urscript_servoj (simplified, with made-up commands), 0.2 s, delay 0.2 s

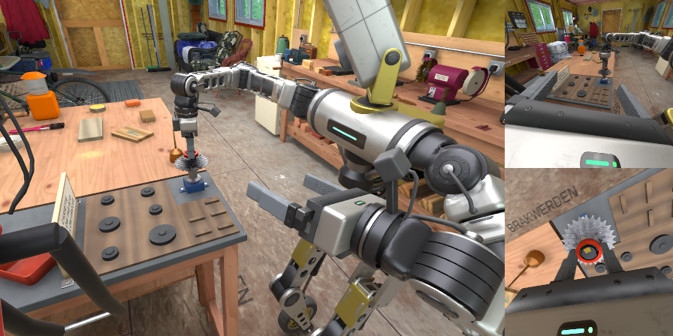R joints 106 79 -99 113 -85 95 -134, 375 -370 135, 1 0 -100, 23 97 0, 44. L joints 24 55 4 124 -54 60 -51, 374 155 324, 23 -97 -7, -94 -20 -27, 110. Torso joints 412. Base. Camera 573 421 549, -41 -76 -51, -89 46 2
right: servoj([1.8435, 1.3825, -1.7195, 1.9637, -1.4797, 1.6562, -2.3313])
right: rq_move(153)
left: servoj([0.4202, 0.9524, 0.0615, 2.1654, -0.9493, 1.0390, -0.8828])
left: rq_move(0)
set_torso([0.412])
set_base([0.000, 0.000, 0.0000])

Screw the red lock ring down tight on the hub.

right: servoj([1.8012, 1.3801, -1.6734, 1.9607, -1.4881, 1.6667, -1.3831])
right: rq_move(180)
left: servoj([0.4215, 0.9528, 0.0602, 2.1656, -0.9499, 1.0384, -0.8820])
set_base([0.000, 0.000, -0.0001])
